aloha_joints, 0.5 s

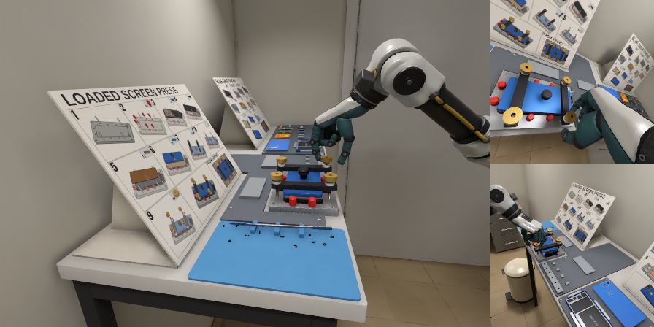R joints 35 18 99 -5 -97 32, 556 -397 65, 1 -2 -100, 78 -63 2, 23, tips 15 21 124, 15 74 125, 6 43 74, -10 40 65, -22 39 60. Torso joints 273. Base. Camera 719 171 240, 5 -95 -31, -100 -4 -6
[0.611, 0.320, 1.721, -0.083, -1.692, 0.558, 0.24, 0.015, 0.021, 0.124, 0.015, 0.074, 0.125, 0.006, 0.043, 0.074, -0.010, 0.040, 0.065, -0.022, 0.039, 0.060, 0.273, 0.000, 0.000, 0.000]

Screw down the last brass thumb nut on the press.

[0.532, 0.330, 1.860, -0.074, -1.757, 0.583, 0.23, 0.015, 0.021, 0.124, 0.015, 0.070, 0.125, 0.006, 0.043, 0.074, -0.010, 0.040, 0.065, -0.021, 0.039, 0.060, 0.273, 0.000, 0.000, -0.001]
